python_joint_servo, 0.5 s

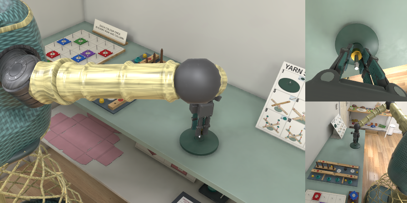R joints 122 57 33 113 -84 -57 -115, 649 -383 78, 0 1 -100, -34 -94 -1, 28. Torso joints 687. Base. Camera -237 -1224 1109, 49 63 -60, 80 -60 2
arm.servo_j([2.136, 0.994, 0.568, 1.971, -1.459, -0.989, -2.005])
arm.gripper.move(0.028)
torso.move(0.687)
base.move(0.000, 0.000, 0.000)

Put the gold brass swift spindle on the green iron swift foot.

arm.servo_j([2.115, 0.983, 0.563, 1.960, -1.468, -0.966, -2.002])
arm.gripper.move(0.018)
